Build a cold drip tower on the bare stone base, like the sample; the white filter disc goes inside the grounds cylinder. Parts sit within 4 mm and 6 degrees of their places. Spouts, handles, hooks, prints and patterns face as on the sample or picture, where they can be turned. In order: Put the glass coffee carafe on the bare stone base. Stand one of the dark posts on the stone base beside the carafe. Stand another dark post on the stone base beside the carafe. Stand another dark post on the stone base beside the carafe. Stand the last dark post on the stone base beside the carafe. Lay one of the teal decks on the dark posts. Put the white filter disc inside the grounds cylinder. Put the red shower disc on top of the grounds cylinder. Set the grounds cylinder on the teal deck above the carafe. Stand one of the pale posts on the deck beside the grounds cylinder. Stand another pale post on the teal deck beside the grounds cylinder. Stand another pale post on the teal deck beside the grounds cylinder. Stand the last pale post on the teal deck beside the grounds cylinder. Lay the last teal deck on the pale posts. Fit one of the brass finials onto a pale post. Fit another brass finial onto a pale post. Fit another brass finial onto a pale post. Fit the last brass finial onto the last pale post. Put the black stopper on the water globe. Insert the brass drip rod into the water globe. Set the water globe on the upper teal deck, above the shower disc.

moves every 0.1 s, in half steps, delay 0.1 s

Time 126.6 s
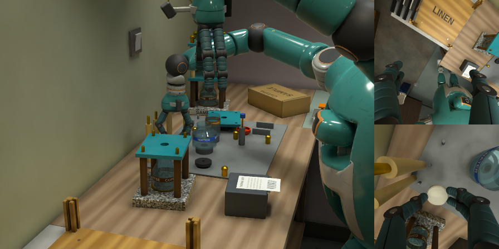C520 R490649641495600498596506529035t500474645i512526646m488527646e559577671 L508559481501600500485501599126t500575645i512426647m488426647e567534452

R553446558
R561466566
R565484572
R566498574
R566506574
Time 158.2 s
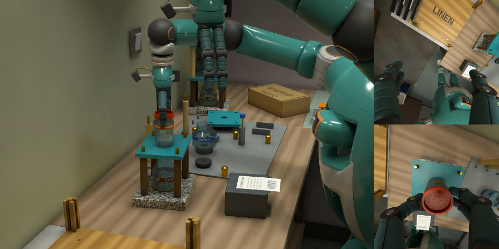C520 R483616585500600502500498600046t500468645i512531646m488532647e532569639 L508559481501600500485501599126t500575645i512426647m488426647e567534452

R500512500
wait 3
R500502500
R500500500t500515496i500488497m500487497
Rt500505499i500496499m500496499
Rt500499500i500501500m500501500
Rt500498500i500502500m500502500
Rt500497500i500503500m500503500
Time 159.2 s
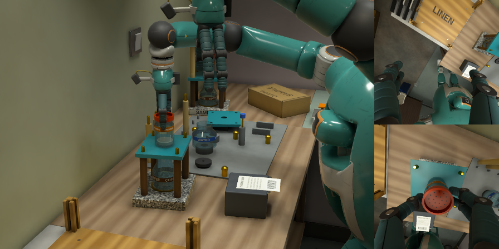C520 R483618585500600502500498600049t500467645i512532646m488533647e532570639 L508559481501600500485501599126t500575645i512426647m488426647e567534452

Rt500496500i500504500m500504500
Rt500495500i500506500m500505500
Ri500504500m500503500
hold
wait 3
R500478500
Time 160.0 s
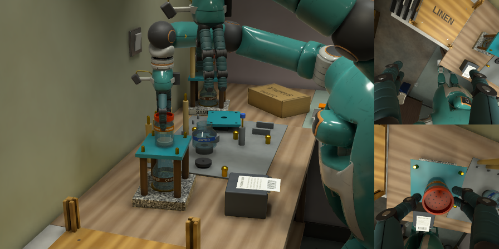C520 R483618585500600502500498600060t500461645i512538646m488538647e532570639 L508559481501600500485501599126t500575645i512426647m488426647e567534452

R499458502t500504500i500496500m500496500
R501446507t500512500i500488500m500488500
R504450517i500488500m500488500
R506458546500502500500t500512500i500488500m500488500
R509472576500504500500t500502500i500498500m500498500
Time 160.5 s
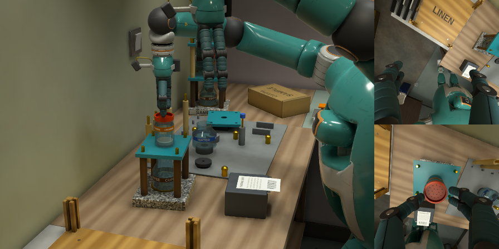C520 R483608587500600502500498600042t500470645i512529647m488529647e533566639 L508559481501600500485500599126t500575645i512426647m488426647e567534452

R512486597500504500500t500509498i500494498m500493498
R514496604500504500500t500501500i500499500m500499500
R513502606500504500500t500508499i500494499m500493499
R513506606t500500501i500499501m500499501
R513512606498504499500t500505499i500497499m500496499
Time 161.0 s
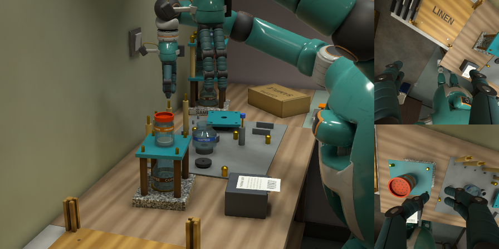C520 R487604611500600502504498600027t500478645i512522646m488522646e544565655 L508559481501600500485500599126t500575645i512426647m488426647e567534452

R513514606t500498501i500501501m500501501
R514516609500504500500t500498501e554498545
R513516606500504500500e553494538
R513518606500504500500m500501500
R513518606500504500500
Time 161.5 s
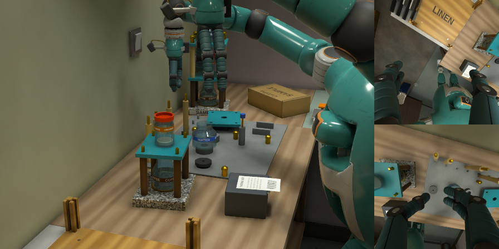C520 R491608640500600501507499600026t500478645i512522647m488521647e558565667 L508559481501600500485501599126t500575645i512426647m488426647e567534451

R513524606
R512524603500504500500
R512526603
R514526604500504500500
R514528604500504500500
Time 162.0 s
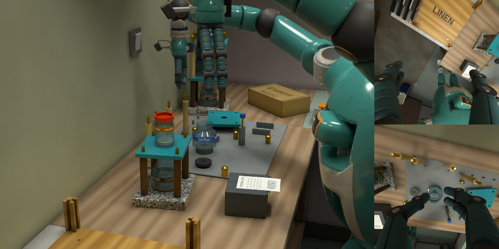C520 R495614669500600500510500599027t500478646i512522647m488522647e568566673 L508559481501600500485500599126t500575645i512426647m488426647e567534451

R512530603500504500500
R510534598
R509538589502502501500
R507536564502502501500
R505528539500502500500
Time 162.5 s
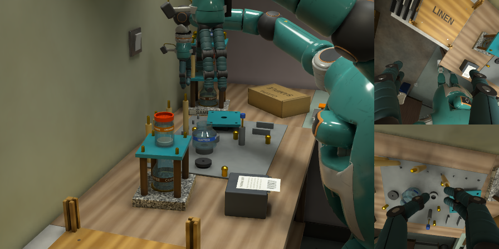C520 R498622695500600500513500599027t500478646i512522647m488522647e570569675 L508559481501600500485500599126t500575645i512426647m488426647e567534451

R503516519
hold
hold
hold
hold
R499518497
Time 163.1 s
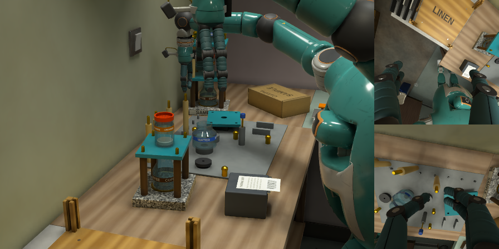C520 R499626701500600500514500599027t500478646i512522647m488522647e569570675 L508559481501600500485501599126t500575645i512426647m488426647e567534452

R500536496
R501552498
R500556500
R498552499
R498538499
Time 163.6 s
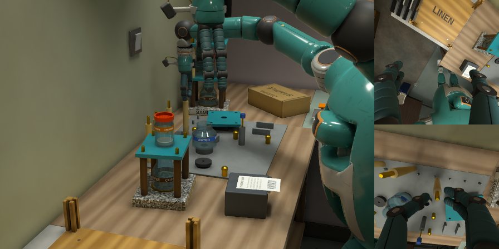C520 R499636700500600500514500599027t500478646i512522647m488522647e569572676 L508559481501600500485501599126t500575645i512426647m488426647e567534452

R500522500
hold
hold
hold
R500498500502502501500t500505500i500495500m500495500
hold
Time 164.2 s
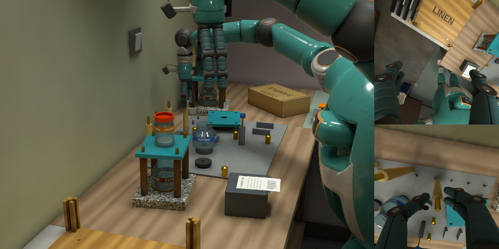C520 R499641700500600500514500599027t500478646i512522647m488522647e569574676 L508559481501600500485501599126t500575645i512426647m488426647e567534452

Rt500505500i500495500m500495500
Rt500505500i500494500m500495500
Rt500505500i500495500m500495500
Rt500505500i500494500m500495500
Rt500501500i500499500m500499500
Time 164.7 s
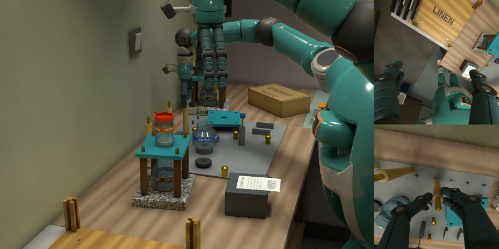C520 R499641700500600500515500599014t500484646i512515647m488516647e569574676 L508559481501600500485501599126t500575645i512426647m488426647e567534452

Rt500509496i500494497m500493497
Rt500517492i500488494m500487494
Rt500522488i500483492m500483492
R501496498t500521489i500484493
R502480496
R499458493t500520490
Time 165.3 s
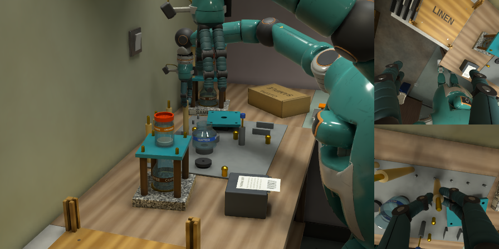C520 R499641700500600500515500599010t500487645i512513646m488514646e569573676 L508559481501600500485501599126t500575645i512426647m488426647e567534452

R494438473m500483493
R488426451
R486422433e499476493
R483424423e491476490
R483428419
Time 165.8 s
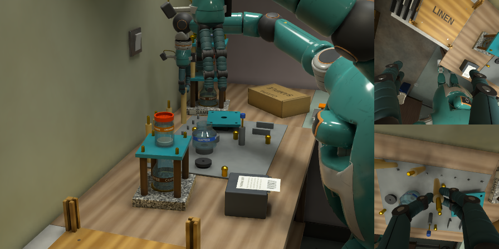C520 R497625691500600500515500599010t500487645i512513646m488514646e570569675 L508559481501600499485501599126t500575645i512426647m488426647e567534452

R482436416
R480436415
R479438412
R480440411
R481442409
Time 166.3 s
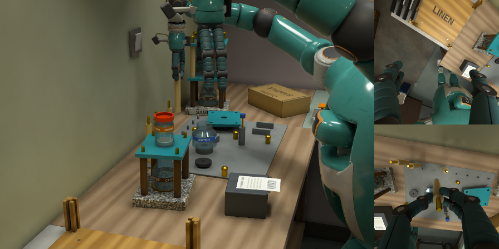C520 R491607668500600501515499599010t500487645i512513646m488514646e564565671 L508559481501600499485501599126t500575645i512426647m488426647e567534452

R479444408
R479446408
R478450405
R478452405e459466449
R479454404e466450444
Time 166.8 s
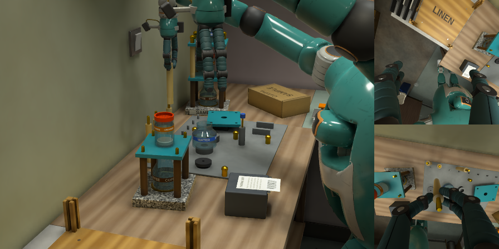C520 R485592643500600500515500599010t500487645i512513646m488514646e552562662 L508559481501600499485501599126t500575645i512426647m488426647e567534452

R479454404e468446438
R478462401e468454434
R476466400e469462430
R477468398e472462424
R477472396e472472420
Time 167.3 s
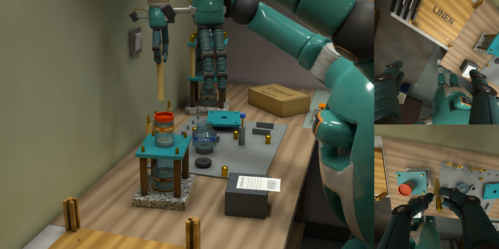C520 R479581617500600500515500599010t500487645i512513646m488514646e543550644 L508559481501600500485501599126t500575645i512426647m488426647e567534452

R476484394e469482415
R476500396
R475516402
R479538412
R484562432
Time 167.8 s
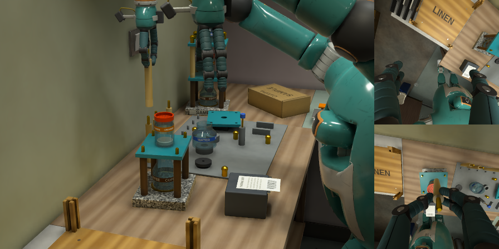C520 R473578591500600500515500599010t500487645i512513646m488514646e534546622 L508559481501600500485501599126t500575645i512426647m488426647e567534452

R489572454
R494566478
R497550492
R498526499
R500508500
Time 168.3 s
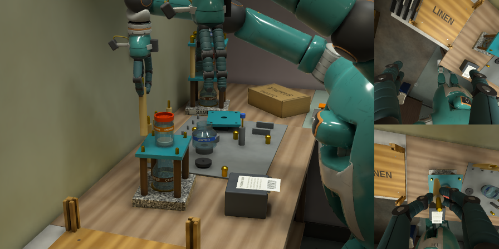C520 R470595578500600500515500599010t500487645i512513646m488514646e530552619 L508559481501600500485501599126t500575645i512426647m488426647e567534452

hold
hold
R498504484
R498508471
R499514473
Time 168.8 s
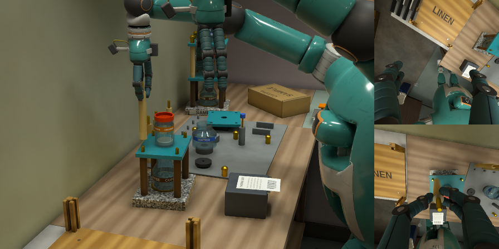C520 R469597576500600500515500599010t500487645i512513646m488514646e530553618 L508559481501600500485501599126t500575645i512426647m488426647e567534452

R500516485
R500518496
R498516499
R499512502
R500508500
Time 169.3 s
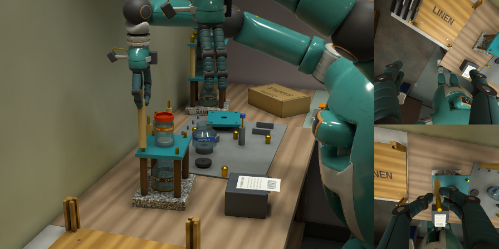C520 R469601573500600500515500599009t500487645i512513646m488514646e528555616 L508559481501600500485501599126t500575645i512426647m488426647e567534452

R500506500
hold
hold
hold
R499510497502500501500
R500518496
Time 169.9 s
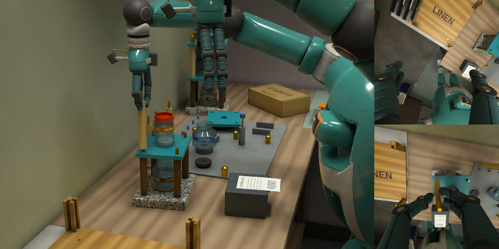C520 R469602573500600500515500599009t500487645i512513646m488514646e528555617 L508559481501600500485501599126t500575645i512426647m488426647e567534452

R498522495504500500500
R497522497504500500500
hold
hold
hold
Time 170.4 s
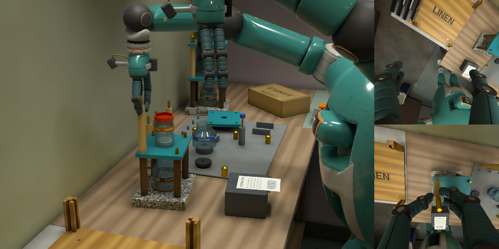C520 R469605572499600503515497599009t500487645i512513646m488514646e528556615 L508559481501600500485501599126t500575645i512426647m488426647e567534452

hold
R500508500
R500504500i500484493m500482492
R500502500
Rt500515493i500488495m500486494
Rt500505498i500496499m500495499
Rt500499500i500501500m500501500
Rt500498500i500502500m500502500
Rt500497500i500503500m500503500
Rt500497500i500504500m500504500
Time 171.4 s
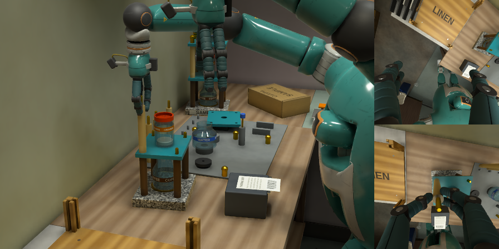C520 R469605572500600503515497599014t500484645i512515646m488516646e528556615 L508559481501600500485501599126t500575645i512426647m488426647e567534452

Rt500494500i500506500m500506500
Ri500505500m500504500
hold
hold
hold
hold
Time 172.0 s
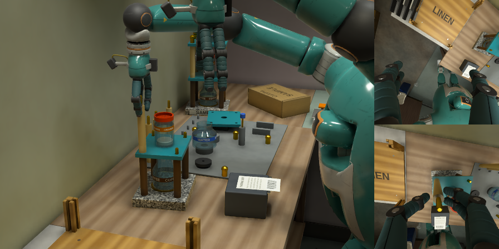C520 R469605572500600503515497599026t500478645i512521646m488521647e528556615 L508559481501600500485501599126t500575645i512426647m488426647e567534452

R500478500
R500456500t500499500
R500438500
R501434503
R502444516500496500500
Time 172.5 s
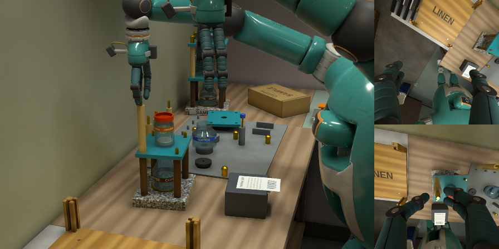C520 R469597572500600503515497599027t500477645i512521646m488521647e529553613 L508559481501600500485501599126t500575645i512426647m488426647e567534452

R504462532500492500500
R503486563501488498500
R505506589500484500500
R506524603500482500500
R507532605498482499500e525512589
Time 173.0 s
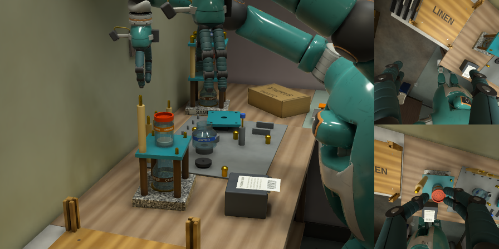C520 R470589587499600503504497600027t500477645i512521646m488521647e531551621 L508559481501600500485500599126t500575645i512426647m488426647e567534452

R507540604498480499500
R506544601498480499500
R506550601501482498500
R504550600500482500500
R505550598500482500500
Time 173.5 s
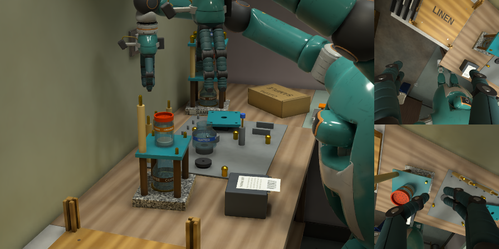C520 R472600612500600502488498599027t500477645i512521646m488521647e538556643 L508559481501600500485500599126t500575645i512426647m488426647e567534451

R506552596498482499500
R507556595498482499500
R505560594500482500500
R506562587500482500500
R504562580500484500500e523516527
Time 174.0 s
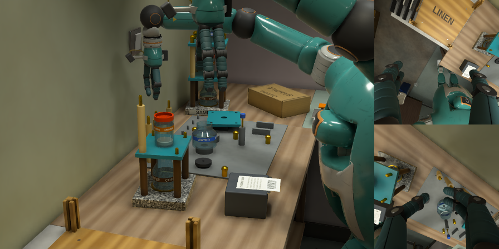C520 R474616641500600500470500595027t500477645i512521646m488521647e546563656 L508559481501600500485500599126t500575645i512426647m488426647e567534451

R503552558500490500500
R501538533500494500500
R501522513
hold
hold
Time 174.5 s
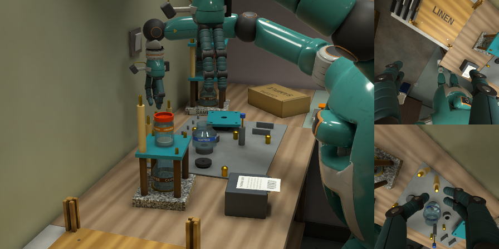C520 R475626652500600500463500593027t500477645i512521646m488521647e549567661 L508559481501600500485501599126t500575645i512426647m488426647e567534451

hold
hold
R499518497
R497538497
R496552498
R498556499
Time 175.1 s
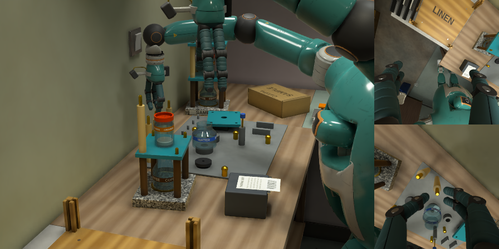C520 R475632651500600500463500593027t500477645i512521646m488521647e549568661 L508559481501600500485501599126t500575645i512426647m488426647e567534452

R500550500
R500538500
R500522500
hold
hold
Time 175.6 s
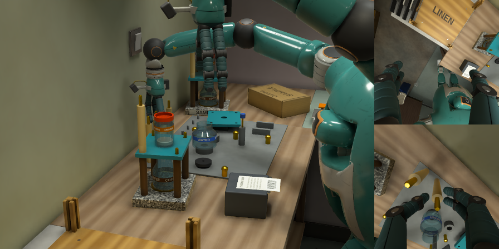C520 R475641651500600500463500593027t500477645i512521646m488521647e548572661 L508559481501600500485501599126t500575645i512426647m488426647e567534452

hold
Rt500504500i500496500m500495500
hold
Rt500504500i500496500m500495500
Rt500504500i500496500m500495500
Rt500504500i500496500m500495500
Rt500504500i500496500m500495500
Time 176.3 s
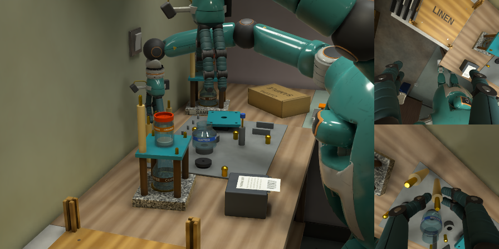C520 R475641651500600500463500593016t500482645i512516646m488515647e548572661 L508559481501600500485501599126t500575645i512426647m488426647e567534452

Rt500499500i500496500m500499500
Ri500495500
Rt500504498i500498499m500496498
Rt500514495i500494497m500490496
R501498498t500513496m500491497
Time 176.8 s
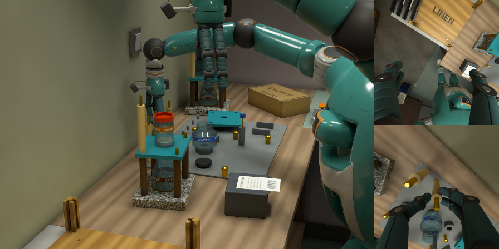C520 R475641651500600500463500593013t500482645i512513646m488513646e548572661 L508559481501600500485501599126t500575645i512426647m488426647e567534452

R506480496t500512496i500493497m500491497
R513458490t500513495i500491497m500488496
R528438480i500490496m500487495
R542426468t500514494i500489496m500486495
R549420462t500516493i500488495m500485494
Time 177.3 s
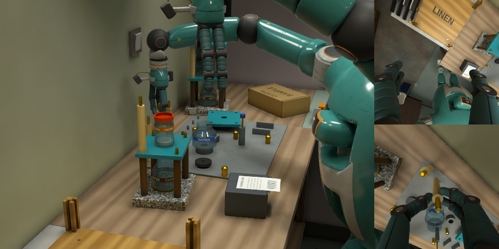C520 R479632648500600500463500593010t500485645i512513646m488513647e551569663 L508559481501600500485501599126t500575645i512426647m488426647e567534452

R549418458t500518491i500487494m500484493
R546414455t500519491i500486494m500483493
R543414451m500483492
R541414450e511472494
R538416447e503468488
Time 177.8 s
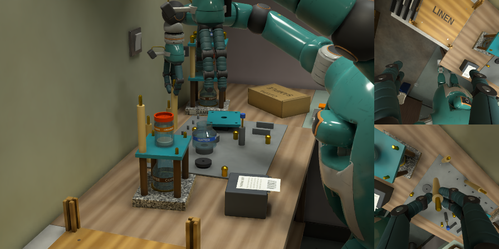C520 R491609636499600500463499593010t500485645i512512646m488512647e559561666 L508559481501600500485501599126t500575645i512426647m488426647e567534452

R534416443
R531418439
R526418435
R521420433
R514422428
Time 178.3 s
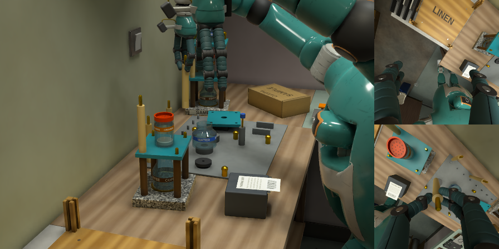C520 R499586619499600500463500593010t500485645i512512646m488512646e557553662 L508559481501600500485501599126t500575645i512426647m488426647e567534452

R509428423e473456447
R504434417e483440438
R497442411e485438430
R486460407e478448421
R476476405e470464417
